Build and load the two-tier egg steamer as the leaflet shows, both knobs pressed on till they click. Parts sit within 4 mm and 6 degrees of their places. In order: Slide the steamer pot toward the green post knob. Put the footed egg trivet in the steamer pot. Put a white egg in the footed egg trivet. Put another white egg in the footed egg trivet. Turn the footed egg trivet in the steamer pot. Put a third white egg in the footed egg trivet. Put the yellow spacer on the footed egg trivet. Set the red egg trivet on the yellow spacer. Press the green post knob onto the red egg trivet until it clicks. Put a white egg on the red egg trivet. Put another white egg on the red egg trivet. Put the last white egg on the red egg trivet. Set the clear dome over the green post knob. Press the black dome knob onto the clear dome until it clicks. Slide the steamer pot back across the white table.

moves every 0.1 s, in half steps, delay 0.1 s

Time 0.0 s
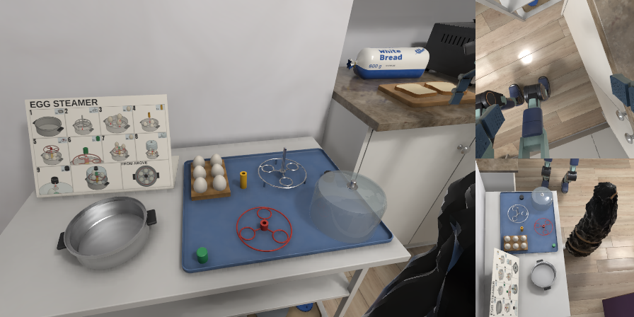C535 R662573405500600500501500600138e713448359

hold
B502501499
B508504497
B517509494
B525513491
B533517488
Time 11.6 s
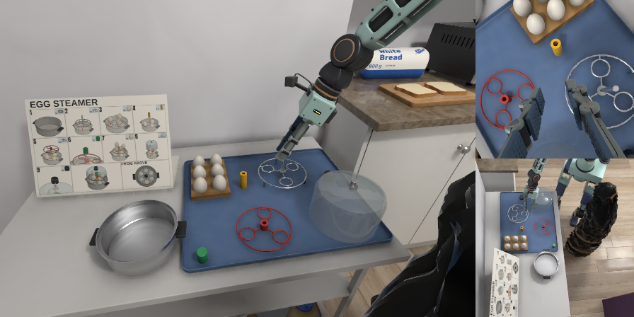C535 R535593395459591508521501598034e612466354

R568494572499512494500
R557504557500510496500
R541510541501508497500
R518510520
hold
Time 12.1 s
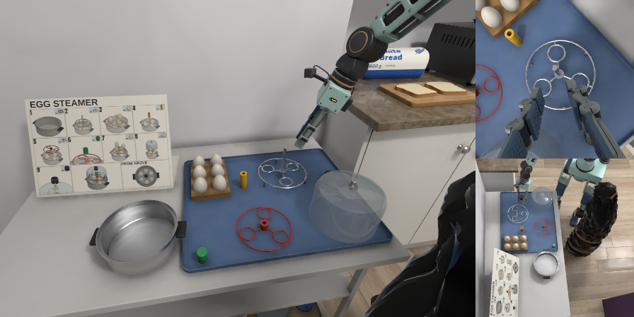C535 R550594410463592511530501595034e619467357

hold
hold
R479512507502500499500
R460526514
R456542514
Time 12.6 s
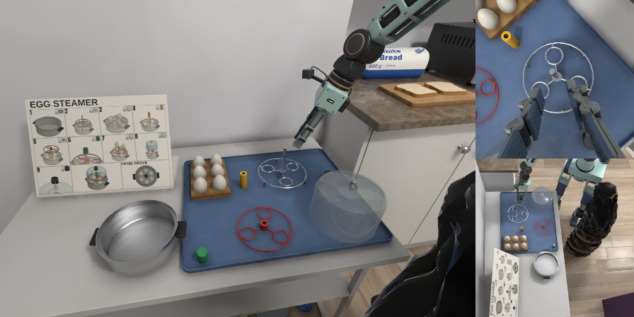C535 R547595411463592512530500595034e617468358

R466548511
R476548509
R483540506
R490524502
hold
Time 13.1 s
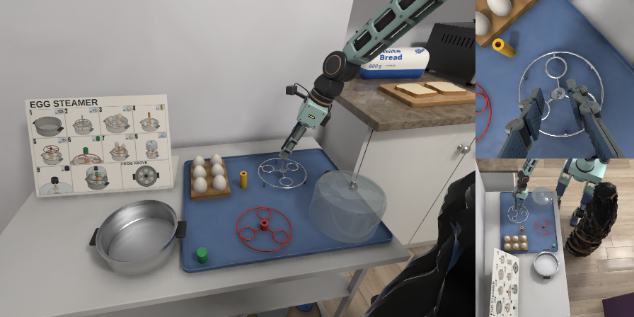C535 R539607414464592511530500595034e609478364

hold
R502500499500500500467
hold
R500500500
hold
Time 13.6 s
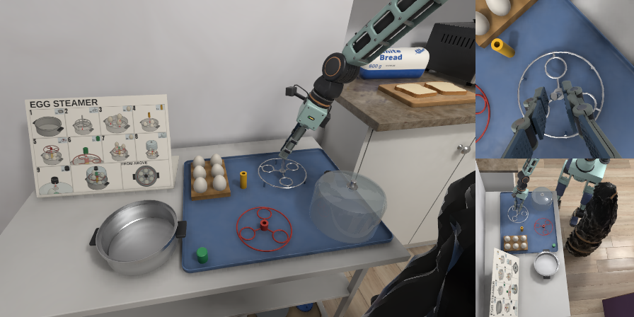C535 R539607414464592512530500595016e609478364

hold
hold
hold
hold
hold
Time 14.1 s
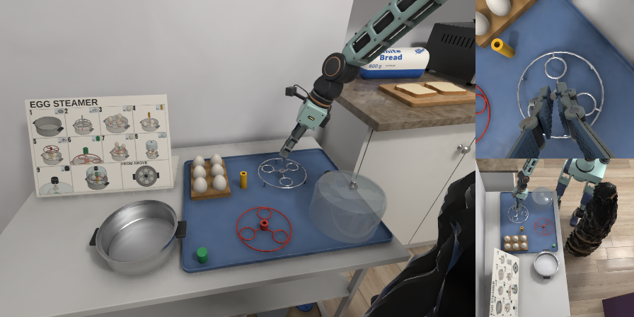C535 R539607414464592512530500595009e609478364

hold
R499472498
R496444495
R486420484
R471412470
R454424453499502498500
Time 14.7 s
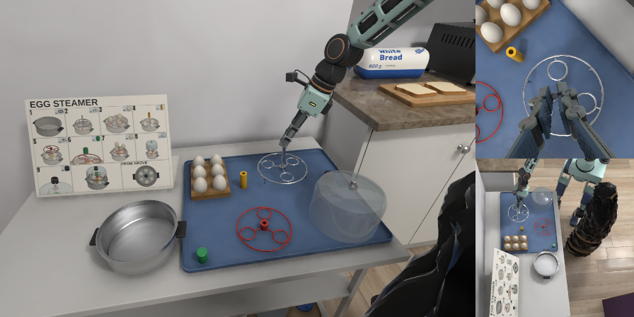C535 R537594412463592512531500595010e610472359

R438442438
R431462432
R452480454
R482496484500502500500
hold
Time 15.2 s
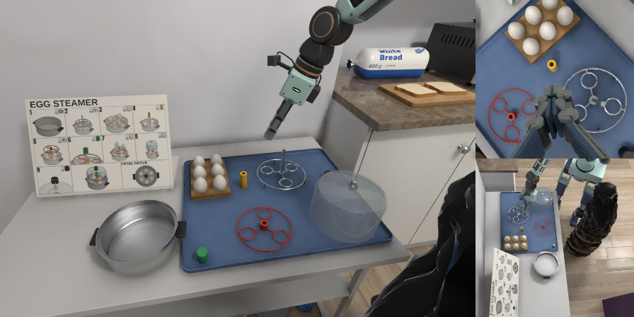C535 R523583398464593512532499595000e602463346

hold
R503500501500500500534
R516500506
R535502515500498500500
R560512525500496500500
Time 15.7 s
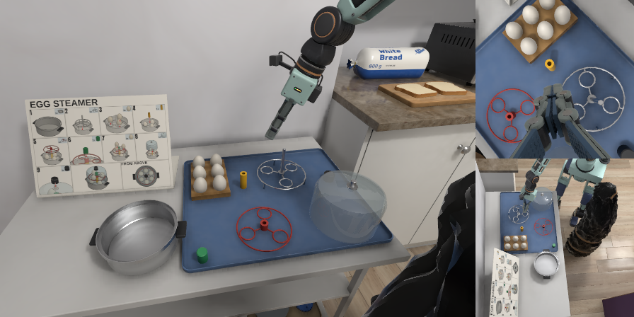C535 R526583399464593513532499595000e602462346

R577524533500494500500
R583534537498494501500
R579538538498496501500
R558536531500496500500
R537532518
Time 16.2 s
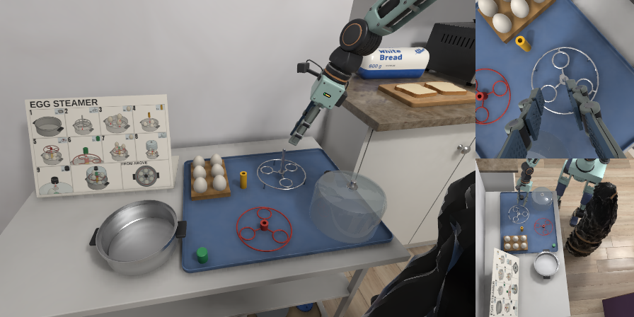C535 R546591408463593510528500596034e615465354

R517518508
R505506502500500500500
hold
hold
R480512505
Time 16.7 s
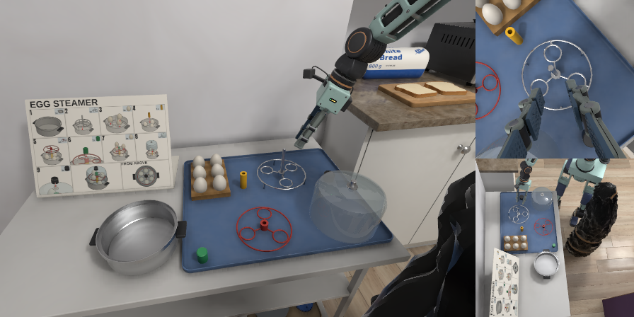C535 R549594410463592510527500596034e618467357

R460526509
R456542509
R465550510
R475548507
R481540507
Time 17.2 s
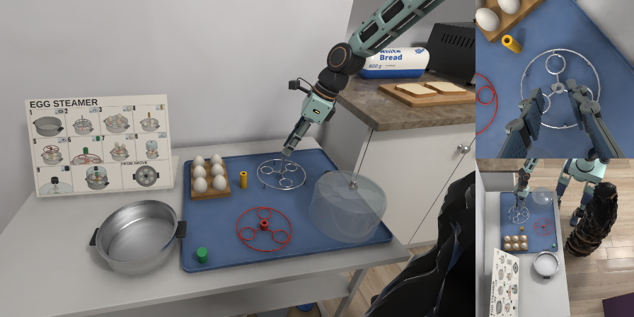C535 R540603412464593510527500596034e611474362

R490522502
R498506501
hold
R500500500500500500466
hold
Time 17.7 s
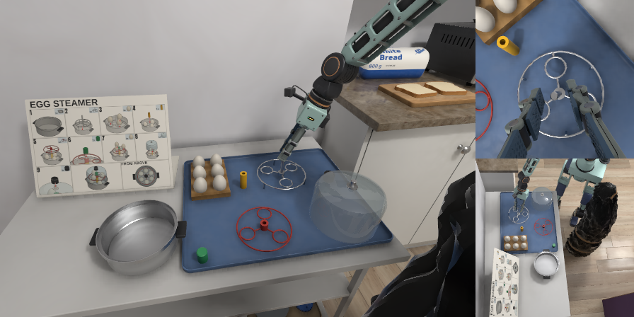C535 R538607412463592510527500596034e608478364

hold
hold
hold
hold
hold
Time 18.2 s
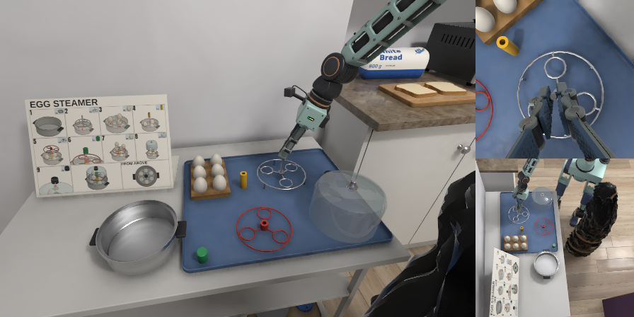C535 R538608412463593510527500596009e608478364

hold
hold
hold
R499472498
R497444497
R488418488
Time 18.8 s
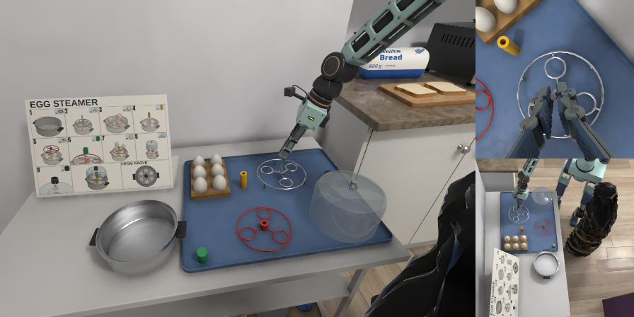C535 R538606412463593510527500596009e609477363

R474408477500502500500
R455416464
R439434449500502500500
R426456439500502500500
R422474435500504500500
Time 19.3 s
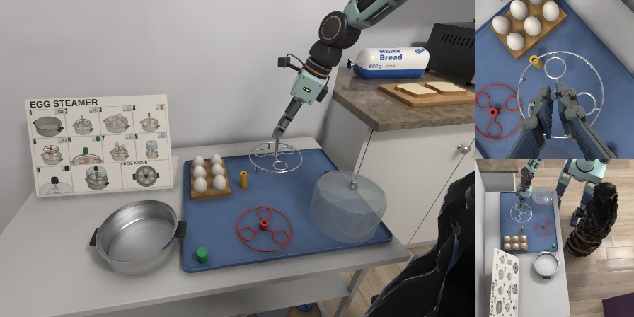C535 R529584405463592511528500596009e606465350

R416488433
R414498434500502500500
R415502436500504500500
R414504434
R414504434501502502500
